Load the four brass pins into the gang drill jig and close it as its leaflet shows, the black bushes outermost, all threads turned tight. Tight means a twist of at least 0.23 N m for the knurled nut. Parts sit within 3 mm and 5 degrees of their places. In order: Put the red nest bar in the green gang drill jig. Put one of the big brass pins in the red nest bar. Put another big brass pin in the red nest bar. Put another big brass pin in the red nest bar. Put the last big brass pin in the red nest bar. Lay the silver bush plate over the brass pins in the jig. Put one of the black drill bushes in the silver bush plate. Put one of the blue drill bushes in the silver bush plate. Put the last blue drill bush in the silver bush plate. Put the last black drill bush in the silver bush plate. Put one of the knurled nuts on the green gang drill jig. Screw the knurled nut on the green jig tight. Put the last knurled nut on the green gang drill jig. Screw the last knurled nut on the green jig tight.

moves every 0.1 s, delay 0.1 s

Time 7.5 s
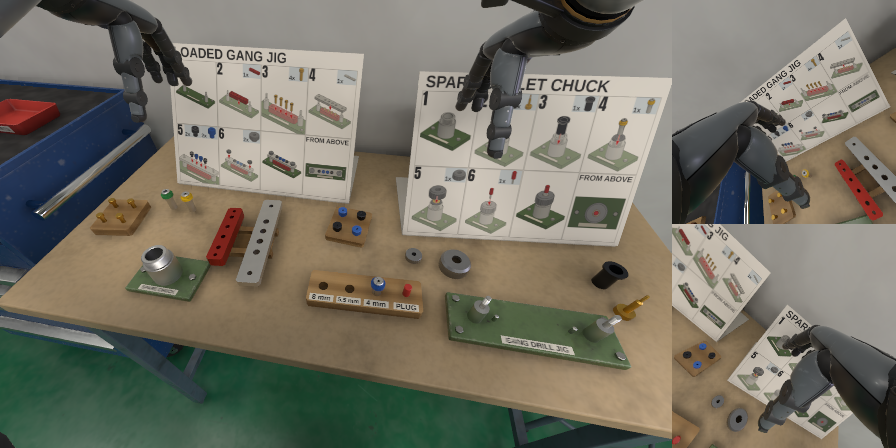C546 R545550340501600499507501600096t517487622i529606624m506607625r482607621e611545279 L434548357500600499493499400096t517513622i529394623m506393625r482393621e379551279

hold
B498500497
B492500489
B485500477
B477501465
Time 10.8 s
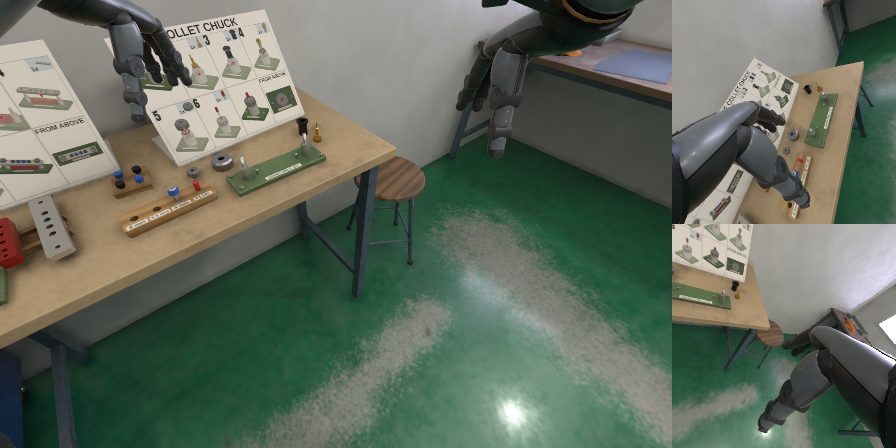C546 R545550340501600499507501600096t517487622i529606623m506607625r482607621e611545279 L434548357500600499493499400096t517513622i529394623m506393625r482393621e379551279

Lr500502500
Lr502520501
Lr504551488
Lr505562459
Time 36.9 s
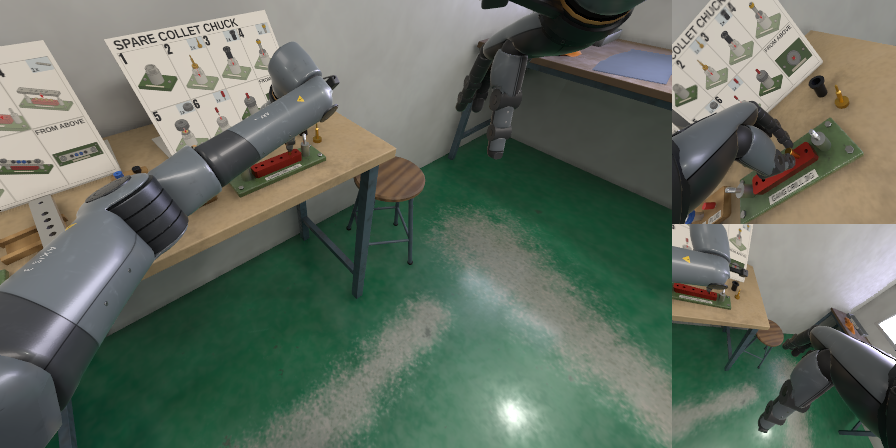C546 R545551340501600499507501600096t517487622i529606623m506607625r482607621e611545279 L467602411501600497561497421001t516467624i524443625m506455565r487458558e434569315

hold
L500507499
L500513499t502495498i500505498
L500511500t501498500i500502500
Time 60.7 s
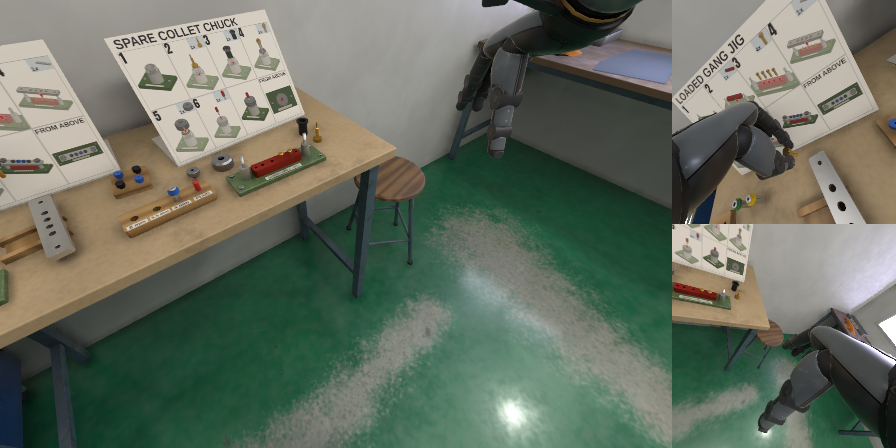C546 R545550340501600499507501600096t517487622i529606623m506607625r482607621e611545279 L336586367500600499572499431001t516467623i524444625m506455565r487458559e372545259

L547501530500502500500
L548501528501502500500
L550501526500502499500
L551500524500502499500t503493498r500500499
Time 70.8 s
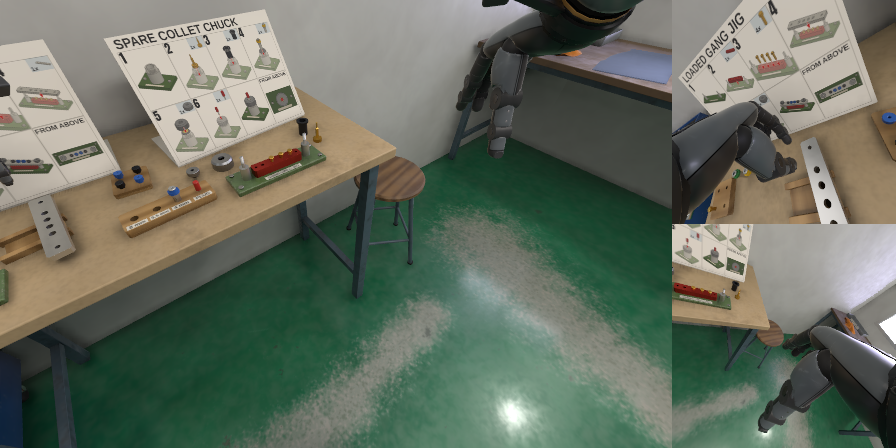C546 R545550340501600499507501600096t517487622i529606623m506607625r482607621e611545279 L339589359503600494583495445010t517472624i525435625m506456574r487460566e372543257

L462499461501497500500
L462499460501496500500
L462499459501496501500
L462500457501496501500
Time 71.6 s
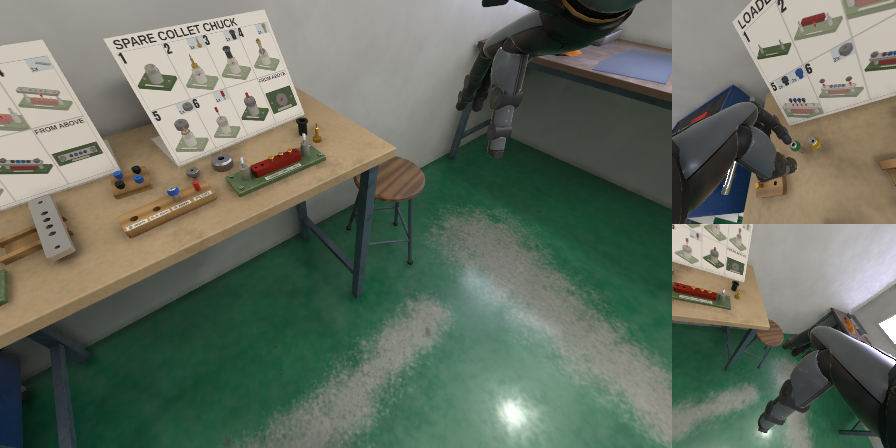C546 R545550340501600499507501600096t517487622i529606623m506607625r482607621e611545279 L303589321501600498589498454010t517472624i525435625m506456574r487460566e382515244

L466506457501496501500
L472515456501496501500
L480523459501496501500
L489525467
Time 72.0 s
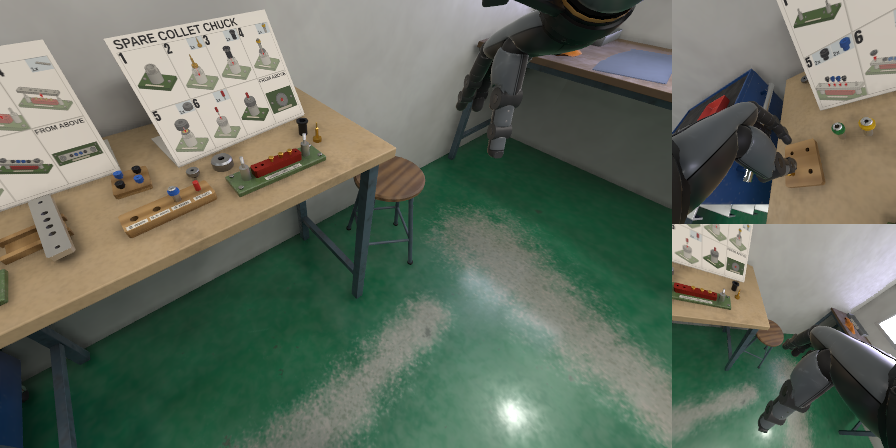C546 R545550340501600499507501600096t517487622i529606623m506607625r482607621e611545279 L290594303500600500591500459010t517472624i525435625m506456574r487460566e381516241

L496521478500498500500
L499512489
hold
hold
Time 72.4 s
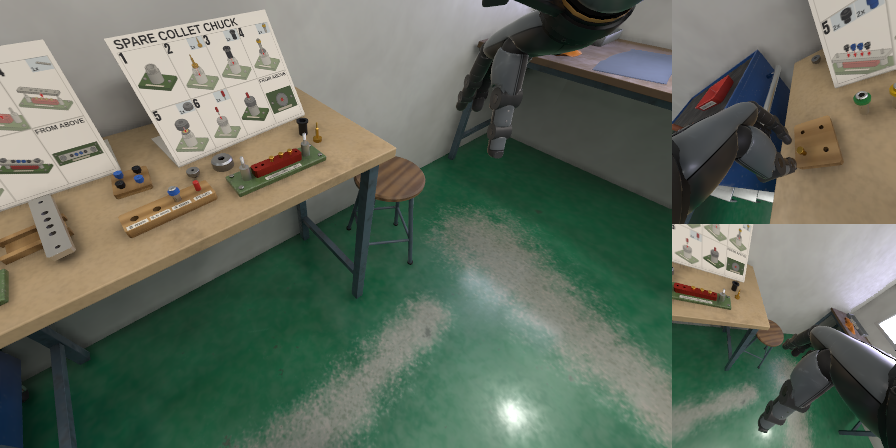C546 R545550340501600499507501600096t517487622i529606623m506607625r482607621e611545279 L288601294500600500592500461010t517472624i525435625m506456574r487460566e381516241

hold
hold
L499508504
L497517508
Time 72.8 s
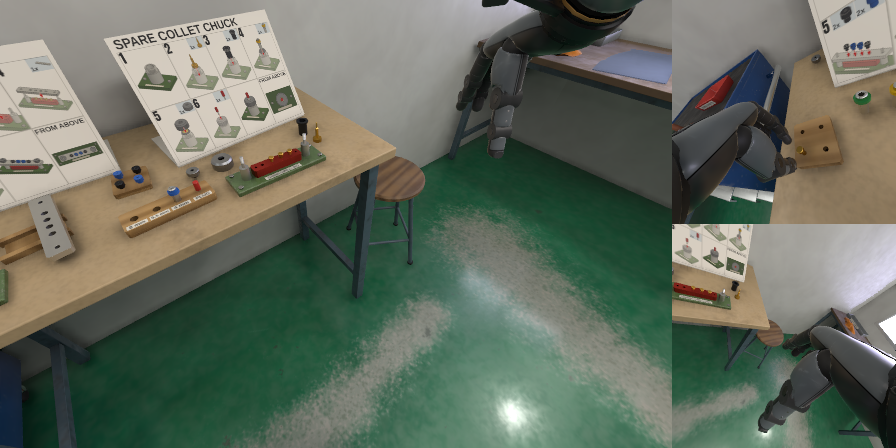C546 R545550340501600499507501600096t517487622i529606623m506607625r482607621e611545279 L288601295500600500592500462010t517472624i525435625m506456574r487460566e381516241

L497520507
L498517504500500501500
L500509501
hold
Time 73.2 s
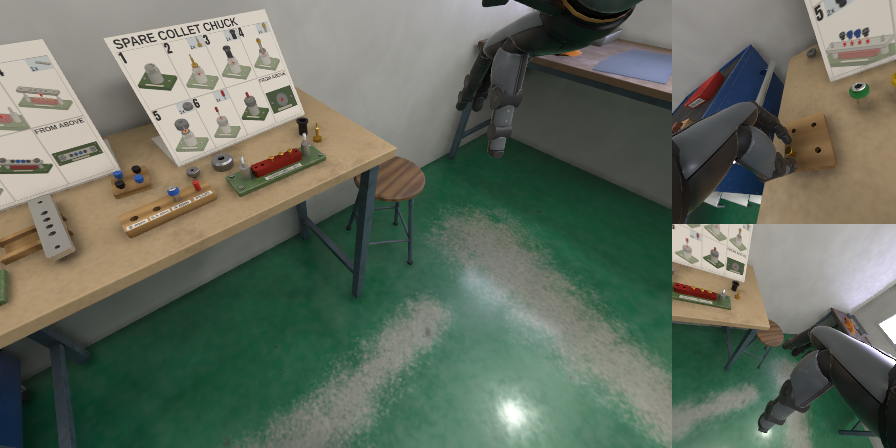C546 R545550340501600499507501600096t517487622i529606623m506607625r482607621e611545279 L287609297500600500592500461010t517472624i525435625m506456574r487460566e379520243

hold
Lt500496500i500502500
Lt500494500i499505500
Lt500494500
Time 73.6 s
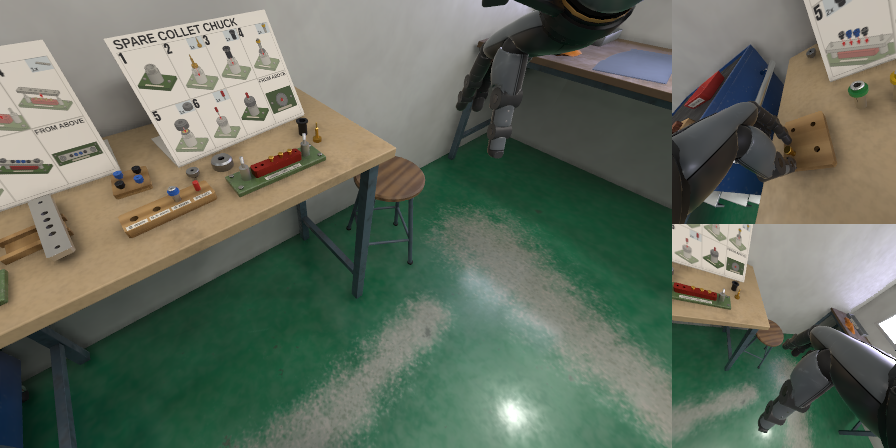C546 R545550340501600499507501600096t517487622i529606623m506607625r482607621e611545279 L287609297500600500592500461008t517471624i525436625m506456574r487460566e379521244

Lt500494500i499505500
Lt500495500i499505500
Lt500497500i500503500
Lt501496498i500504498
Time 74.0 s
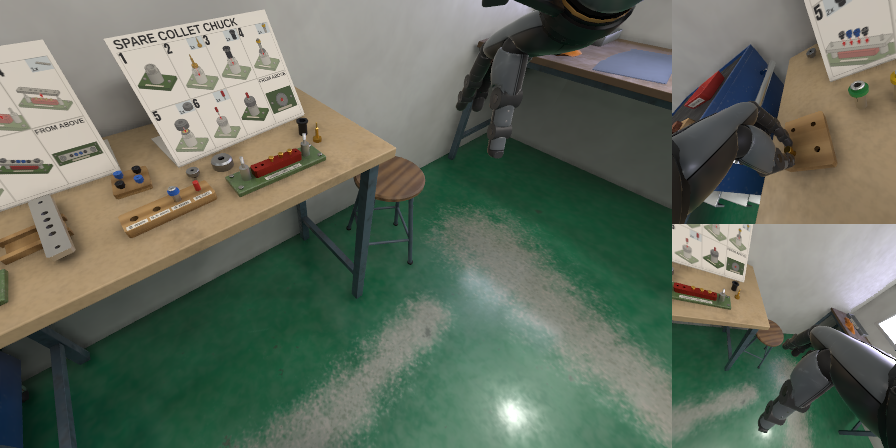C546 R545550340501600499507501600096t517487622i529606623m506607625r482607621e611545279 L287609297499600500592501461001t516465624i525440626m506456574r487460566e379521244

Lm500500497r500500498
Lt501493498i499506498r500500497
L500500500m500500497
Lt501494499m500500497r500500497
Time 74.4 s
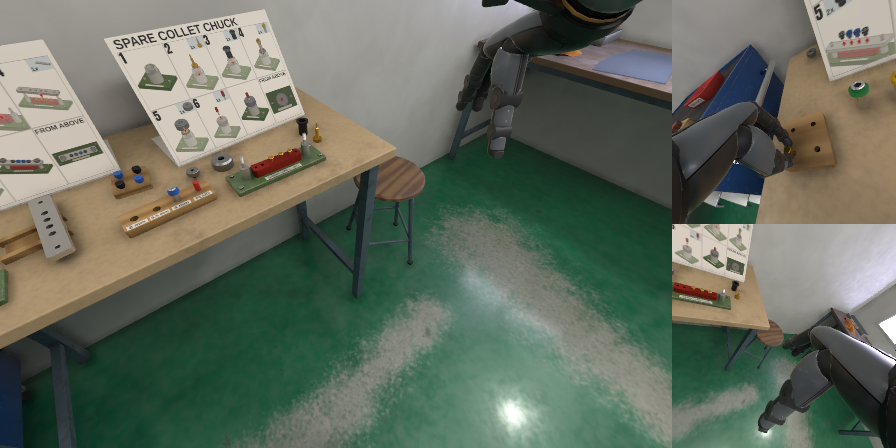C546 R545550340501600499507501600096t517487622i529606623m506607625r482607621e611545279 L287609297499600500592501461000t516464624i525441625m506456572r487460564e379521244

hold
hold
L498486502500501500500t502492498i499508498m500500498r500499498
L495472505m500500498
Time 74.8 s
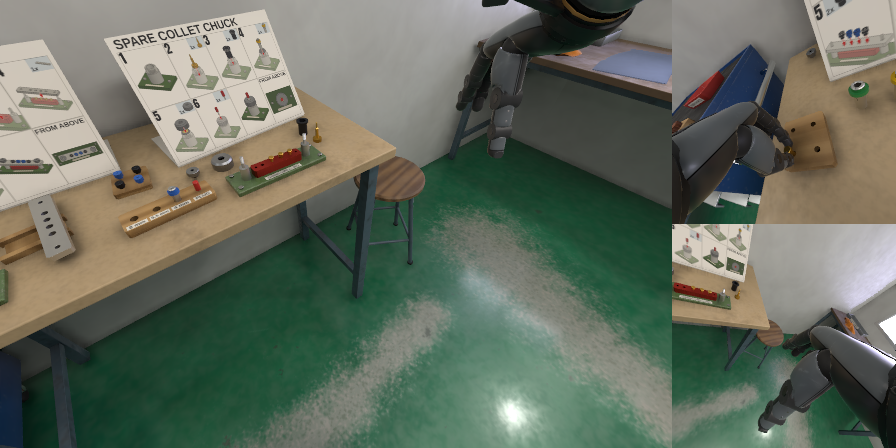C546 R545550340501600499507501600096t517487622i529606623m506607625r482607621e611545279 L287607297500600500592500461000t516464624i525441625m506456569r487460561e379520243

L486465515500502500500i499509497m500500497r500499498
L481465525500504500500r500499498
L492464526500504500500m500500498
L509466523499504500500
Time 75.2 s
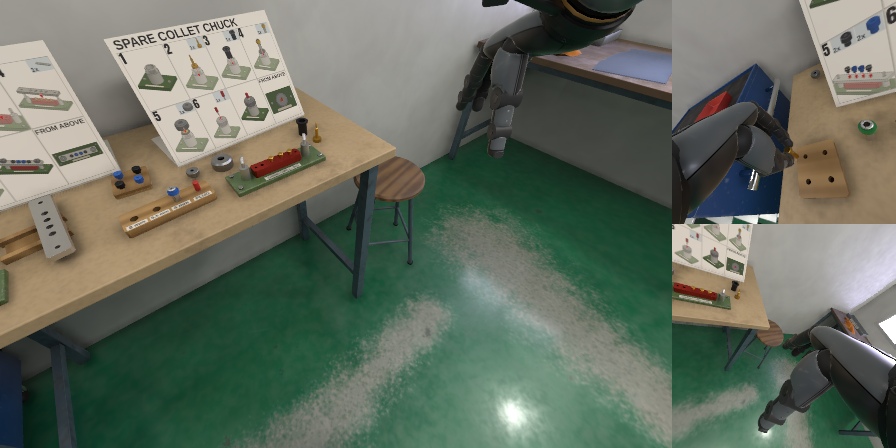C546 R545550340501600499507501600096t517487622i529606623m506607625r482607621e611545279 L281594305500600500590500457000t516464624i524442625m506456566r487458559e377524244

L527476527500504500500
L539489535500504500500
L542499539500504500500
L541502540500503500500
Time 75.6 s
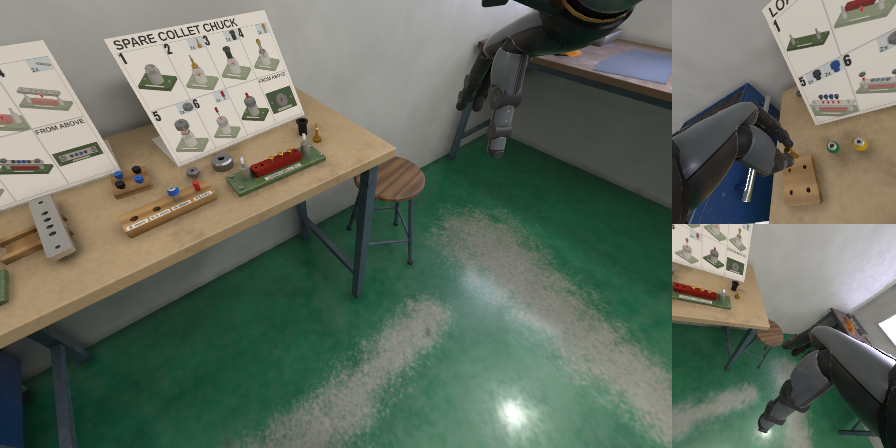C546 R545550340501600499507501600096t517487622i529606623m506607625r482607621e611545279 L293585318499600500588500452000t515464624i524442625m506456565r487458559e378521244

L541502540500503500500
L542500538500504499500
L543500538500504499500
L543500539500504500500
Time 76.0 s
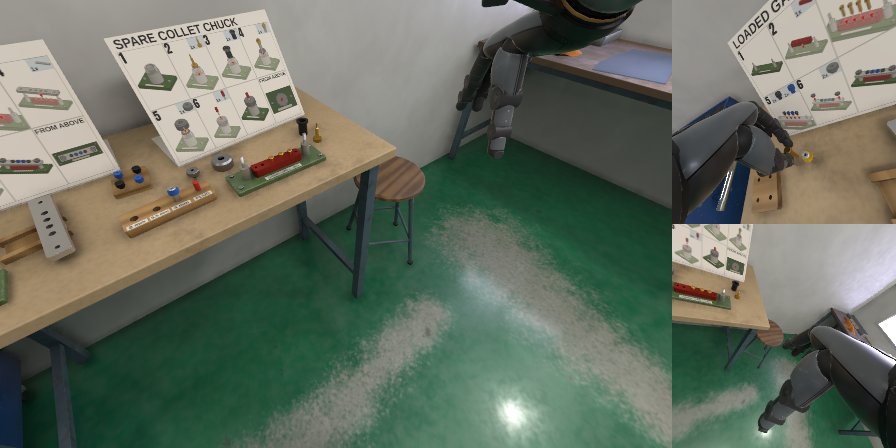C546 R545550340501600499507501600096t517487622i529606623m506607625r482607621e611545279 L314586337500600499585500447000t515464624i524442625m506456565r487458559e378521245

L542501538500504500500t503491498r500500499
L543501537501504499500
L544501535501503499500
L545500534500503500500
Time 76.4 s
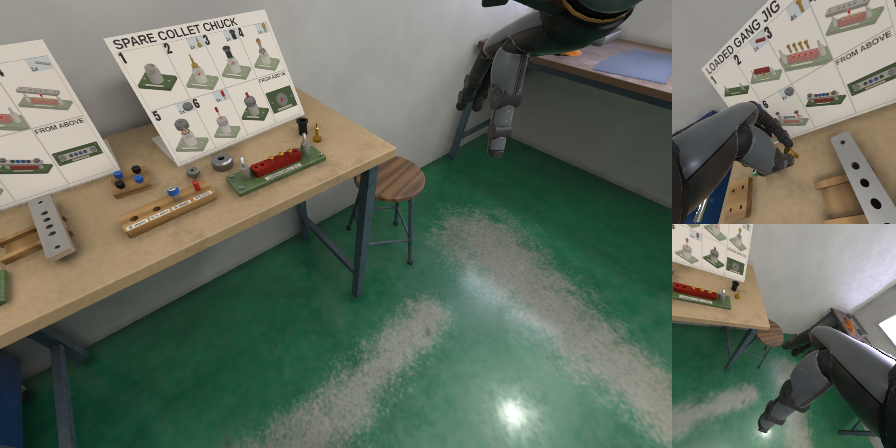C546 R545550340501600499507501600096t517487622i529606623m506607625r482607621e611545279 L330586352500600500582500443000t516464624i524442625m506456565r487458558e376526248

L545500533500504500500
L545501532500504500500
L546501531500504500500
L548500530500504499500
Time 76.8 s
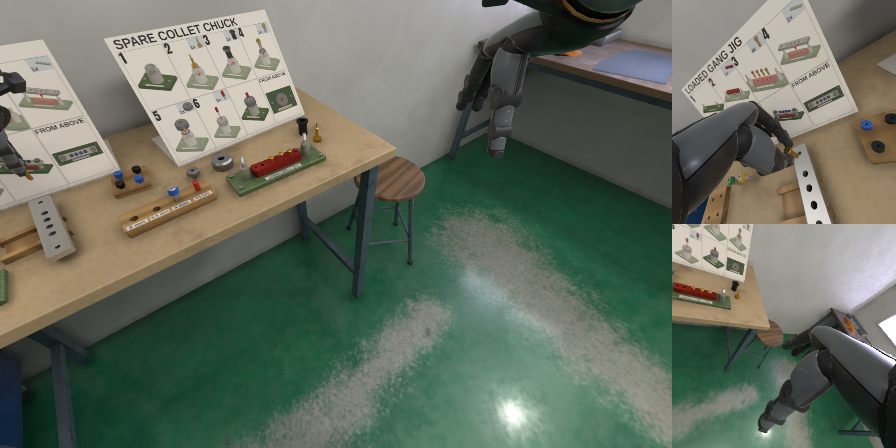C546 R545550340501600499507501600096t517487622i529606623m506607625r482607621e611545279 L353586368499600500579500438000t516464624i524442625m506456565r487458558e372545260

L549501528500503499500
L550501527500503500500
L550501525500504500500
L551500524500504500500
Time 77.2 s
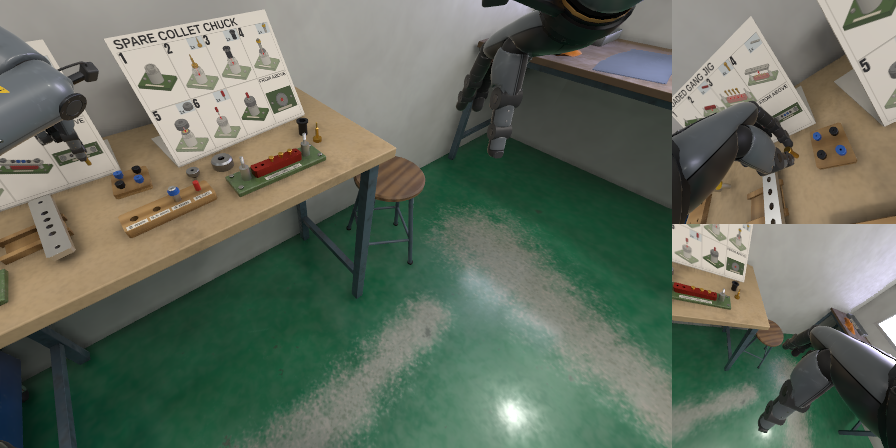C546 R545550340501600499507501600096t517487622i529606623m506607625r482607621e611545279 L371586378500600500576500435000t516464624i524442625m506456565r487458558e375554271

L551500523500504500500
L552500522500504499500t504491497
L553501521500504499500e521508529
L553501520500503500500e523504529
